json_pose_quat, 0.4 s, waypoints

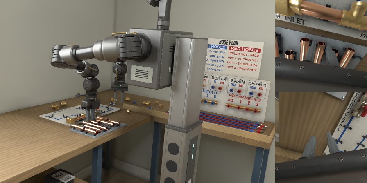R 420 -174 92, 0 0 -100, 83 56 0, 30. L 431 82 20, 0 0 -100, 2 -100 0, 26. Base. Camera -640 1303 542, 52 -83 -20, -84 -54 7
{"right": {"position": [0.420, -0.174, 0.092], "rotation": [0.001, -0.467, -0.884, 0.000], "gripper": 0.030}, "left": {"position": [0.431, 0.082, 0.020], "rotation": [0.001, -1.000, -0.011, 0.002], "gripper": 0.026}, "base": [0.000, 0.000, 0.000]}

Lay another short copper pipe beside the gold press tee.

{"left": {"position": [0.431, 0.082, 0.019], "rotation": [0.000, -1.000, -0.011, 0.000], "gripper": 0.000}}
